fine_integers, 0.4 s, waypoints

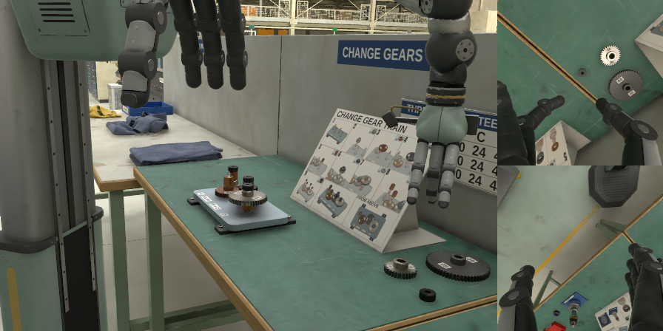R 376 -398 422, 0 0 -100, 0 100 0, 126, tips 0 -75 145, 23 74 147, 0 74 147, -23 74 147. L 616 85 212, 0 1 -100, 16 99 1, 43, tips 0 31 144, 23 -100 132, 0 -29 146, -23 -102 129. Base. Camera 549 -764 450, -29 92 -25, 95 31 2
37568,-39822,42169,10,-31392,-55,12610,0,-7531,14509,2303,7363,14674,0,7363,14674,-2303,7363,14674,61623,8535,21151,2454,31292,101,4296,0,3132,14433,2303,-9990,13159,0,-2934,14619,-2303,-10242,12898,0,0,0

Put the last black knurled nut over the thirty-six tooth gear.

37541,-39760,42197,9,-31387,-39,12610,0,-7528,14510,2303,7360,14675,0,7360,14675,-2303,7360,14675,62064,8583,5629,2722,31254,104,4323,0,3114,14437,2303,-10341,12814,0,-2945,14613,-2303,-10314,12858,23,-24,-10
